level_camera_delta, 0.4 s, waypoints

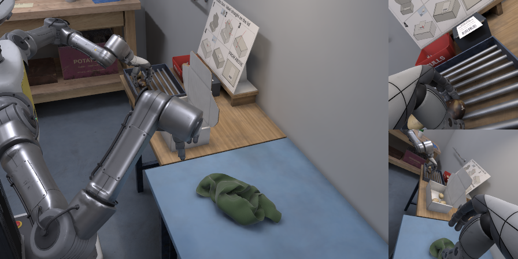R 0 652 782, 2 99 14, 15 -14 98, 43, tips 14 21 134, 25 81 136, 6 81 135, -11 81 131. L -196 886 1511, 0 100 0, -80 0 -60, 39, tips 14 -20 134, 25 -70 136, 7 -79 135, -11 -75 131. Base. Camera 924, 3 60 80, 100 -4 0

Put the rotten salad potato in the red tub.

R500500500500500500501t500500500i500500500m500500500r500500500 L502456503500501500484t501491499i499504499m500501500r500501500 B500500500
